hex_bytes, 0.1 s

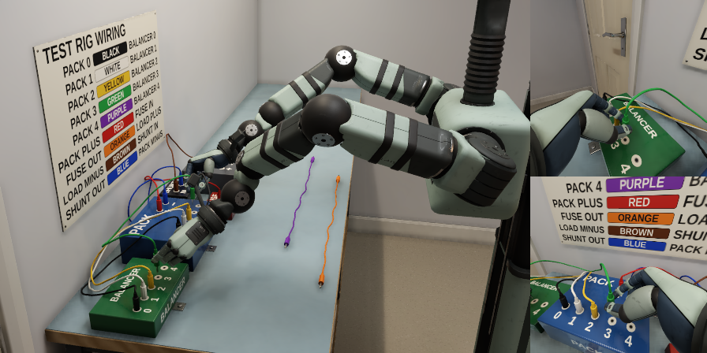R -168 543 1172, -23 66 -71, -96 -4 27, 2, tips 13 28 104, 14 48 105, 5 38 55, -8 35 49. L -212 586 941, -71 68 21, 28 0 96, 1, tips 12 -30 105, 13 -50 106, 5 -37 55, -9 -35 49. Base. Camera 678, 0 40 92, 100 -1 0

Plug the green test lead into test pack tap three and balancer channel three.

7DC7FD82381D7F481FFFF8008008008008008008008008008008008007F17FB80D800800800FFF800800800800800800800800800800800800800800800
